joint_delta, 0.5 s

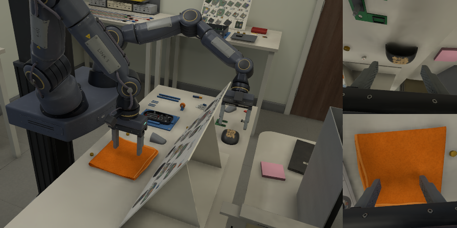R joints 6 26 5 126 -41 35 -56, 357 -220 841, 0 0 -100, -100 0 0, 72. L joints 18 67 34 60 -11 56 -83, 639 68 853, 6 -67 -74, 100 8 0, 80. Torso joints 489. Base. Camera 725 -910 1413, -28 83 -49, 93 36 7

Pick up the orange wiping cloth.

R492531478506465460528500 B500500500
